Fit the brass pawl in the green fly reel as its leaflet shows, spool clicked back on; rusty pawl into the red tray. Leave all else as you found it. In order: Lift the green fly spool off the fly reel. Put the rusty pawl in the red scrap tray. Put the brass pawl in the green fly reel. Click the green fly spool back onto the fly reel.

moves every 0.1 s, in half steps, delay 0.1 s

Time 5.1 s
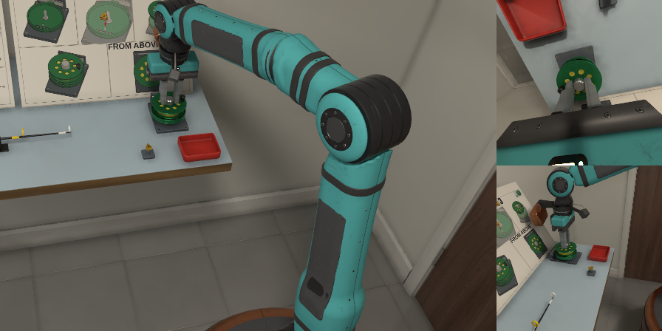C545 R493745539500600500406500467021

R499436494
R477442481
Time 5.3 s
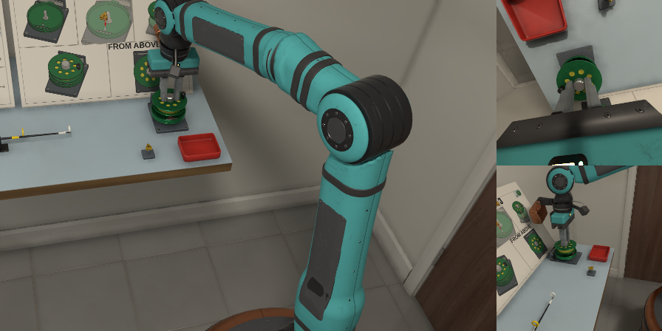C545 R493742539500600500406500467021

R449454464
R418472442
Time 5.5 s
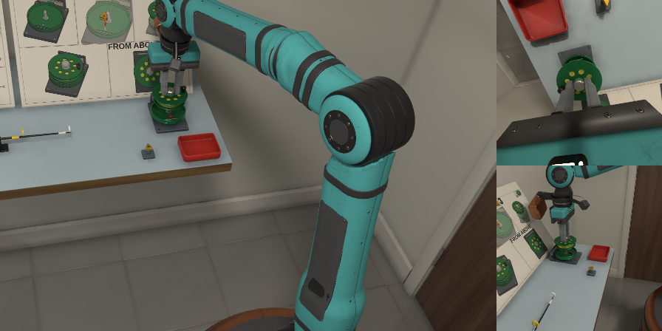C545 R493737539500600500406500467021

R400492430
R398526429
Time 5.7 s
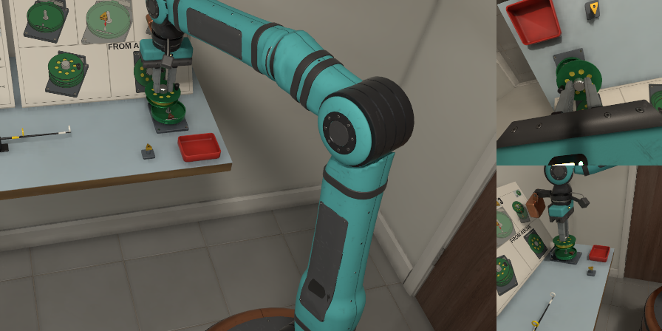C545 R487734536500600500406500467021

R408556436
R434580454
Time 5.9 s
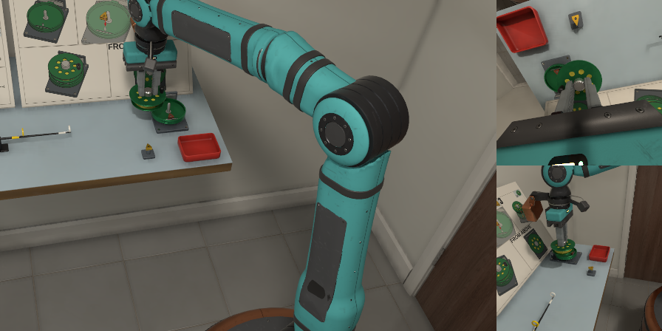C545 R481734531500600500406500467021

R461584471
R483568485
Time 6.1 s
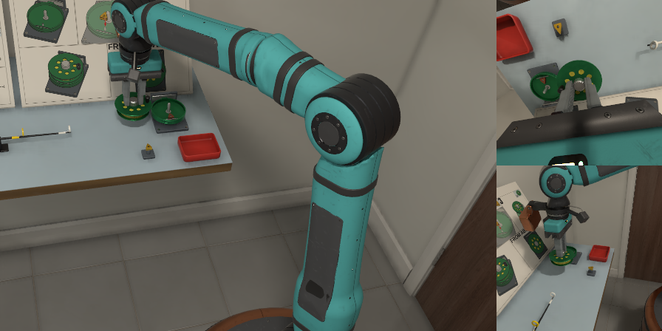C545 R472741526501600500406501467021

R495544492
hold
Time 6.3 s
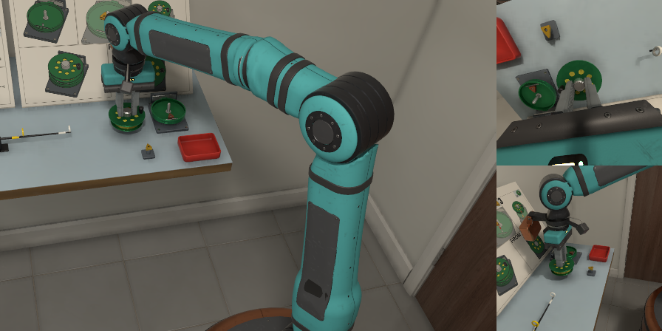C545 R470747525500600500406500467021

hold
hold
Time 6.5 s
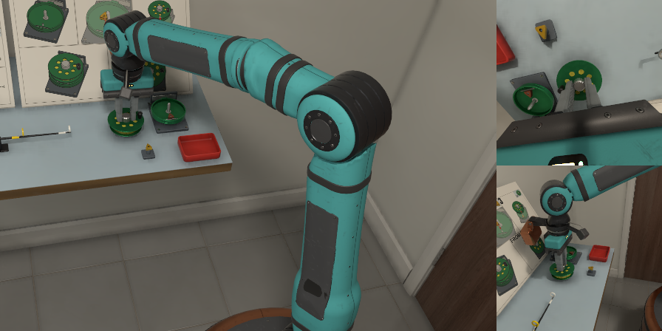C545 R469750524500600500406500467021

hold
R503498499500500500510
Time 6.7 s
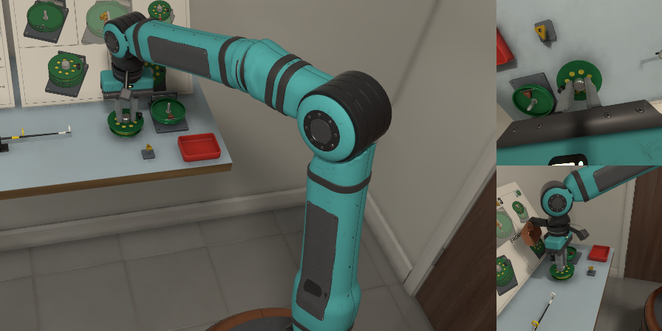C545 R469750524500600500406500467021

R503498499500500500506
hold
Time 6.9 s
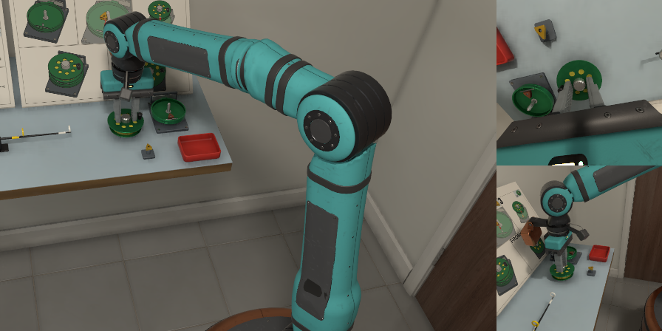C545 R469750524500600500406500467030

hold
R501492498
R501470498
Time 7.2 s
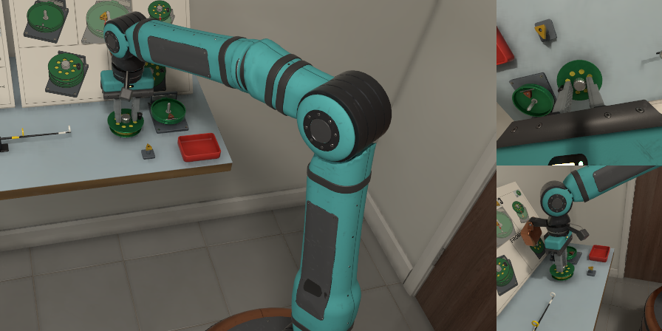C545 R469751524500600500406500467027

R504446500
R524438508
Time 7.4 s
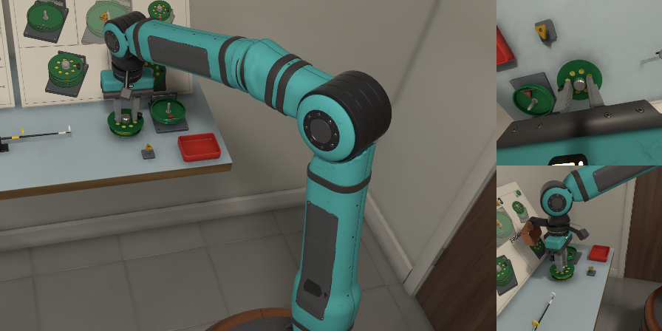C545 R469750524500600500406500467027

R549444519
R581464532
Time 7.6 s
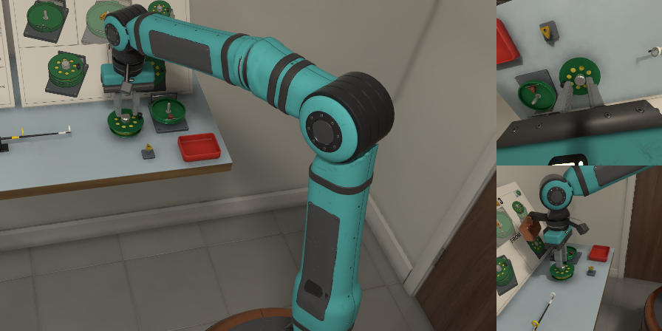C545 R470746524500600500406500467027

R604480541500500500494
R615500546
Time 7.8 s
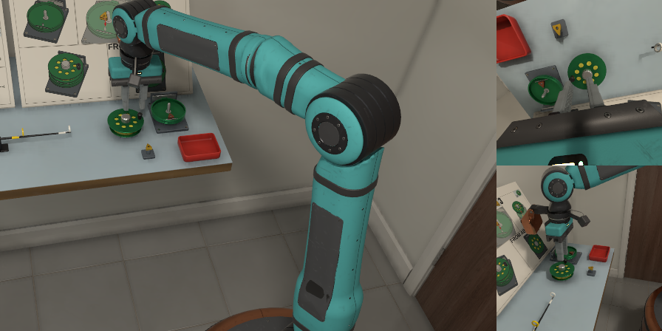C545 R475741527500600500406500467027

R610518543
R581528532
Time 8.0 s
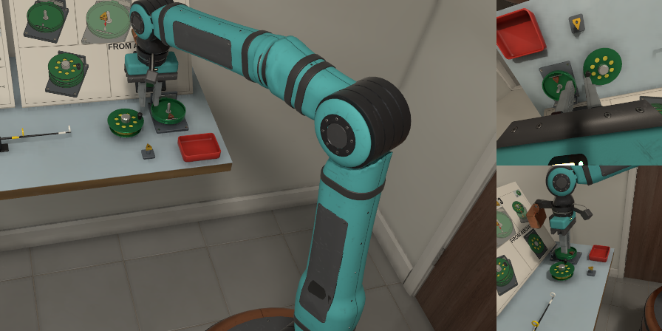C545 R484741530500600499406499467021

R552532518
R525522509
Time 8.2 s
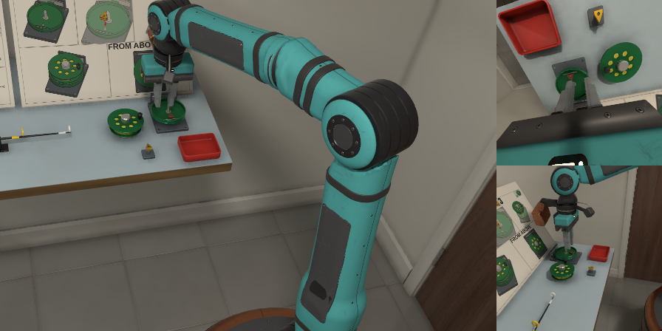C545 R492743533499600499406499467021

hold
hold
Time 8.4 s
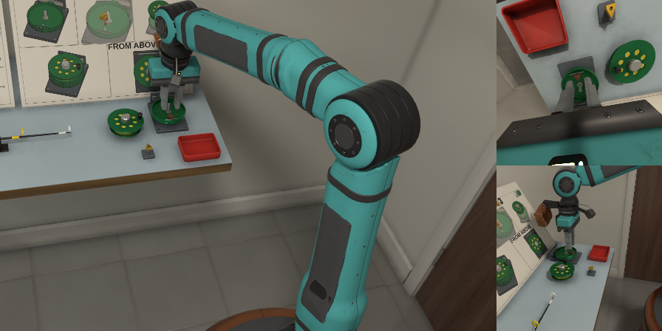C545 R494746534500600499406499467021

hold
R501498498
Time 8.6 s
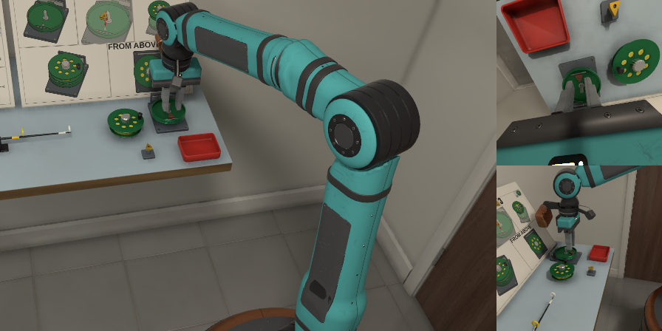C545 R495746535500600500406500467021

hold
R501506498
R501518498
R501528498
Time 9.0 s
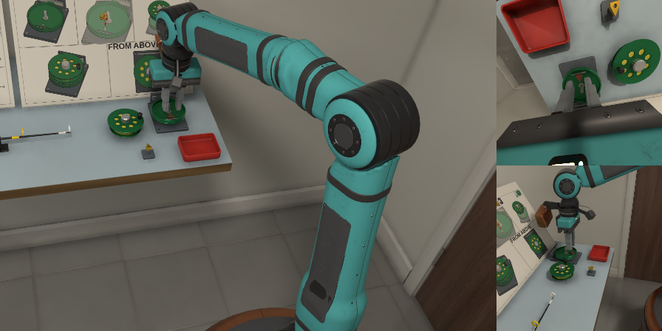C545 R495746535500600500406500467021

R501532498
R501524498502500501500
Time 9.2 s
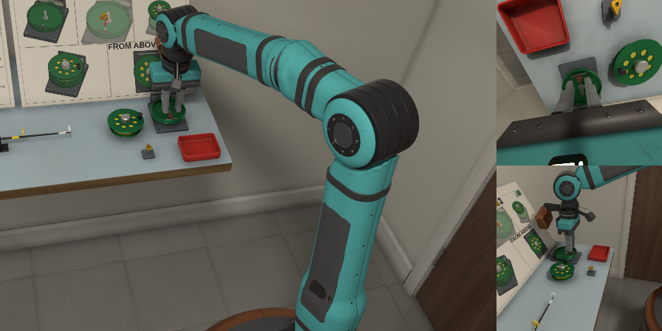C545 R495748535500600500406500467021

R502514497
hold
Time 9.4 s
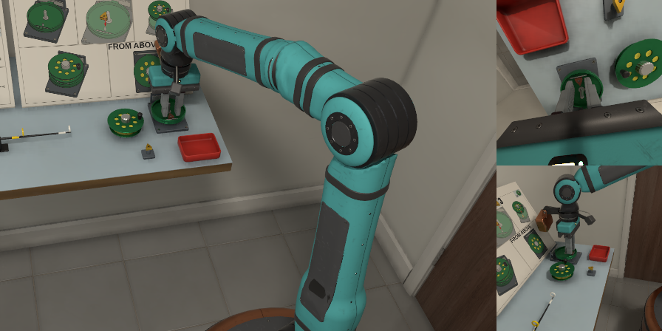C545 R495751535500600500406500467021

R501500498
hold
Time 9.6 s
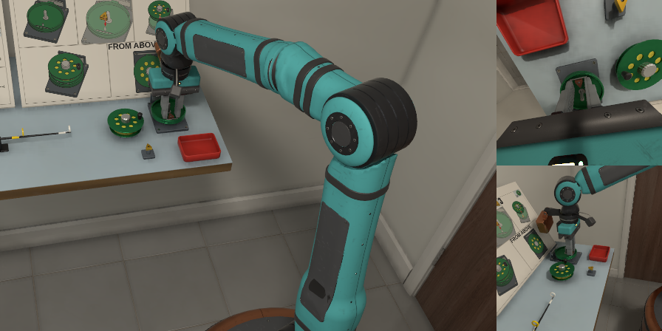C545 R495752534500600500406500467021

R501498498500500500479
hold
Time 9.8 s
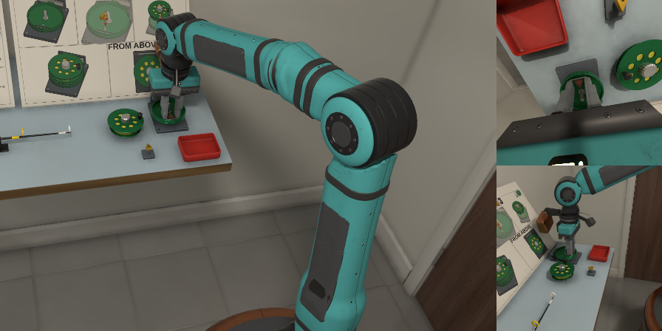C545 R495752535500600500406500467021

hold
hold
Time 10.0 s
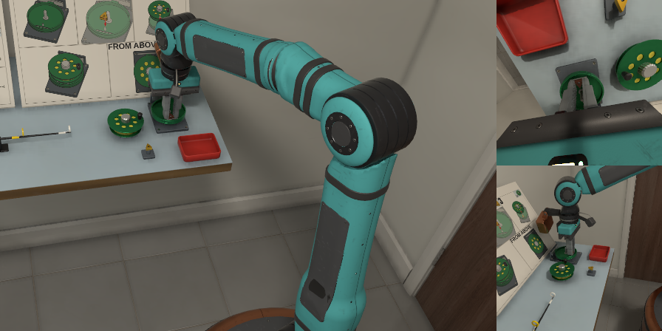C545 R495752534500600500406500467013

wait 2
R501484498
R503470495
R516454482
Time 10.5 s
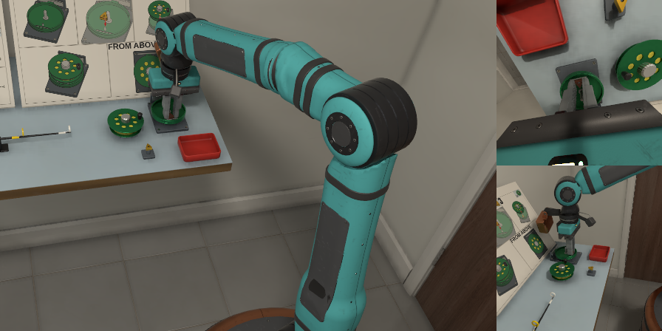C545 R495752535500600500406500467013

R535448463
R559458435
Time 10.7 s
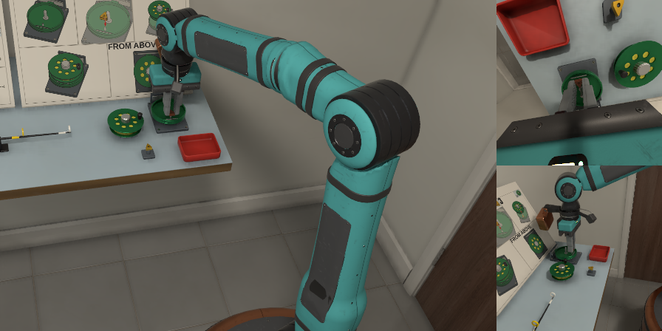C545 R495749534500600500406500467013

R579474415
R588496404
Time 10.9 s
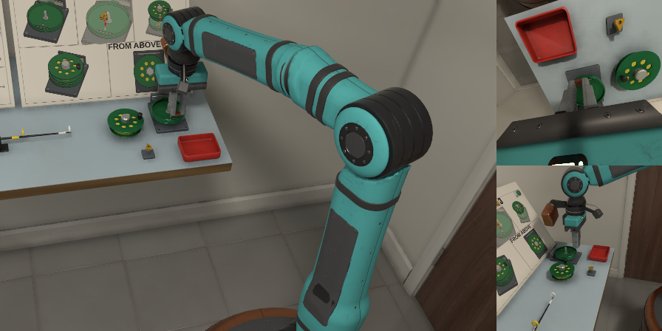C545 R500745529500600500406500467013

R586514407
R565528430
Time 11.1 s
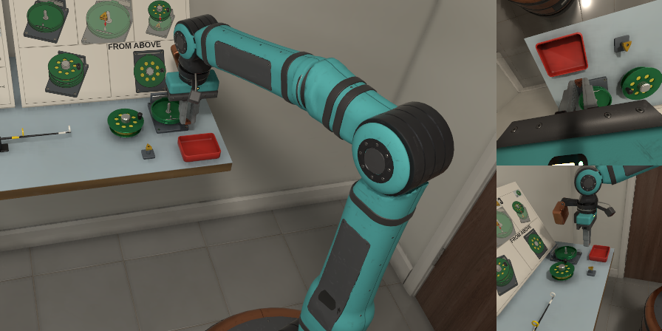C545 R507744521499600500406500467013

R542532455
R521526478
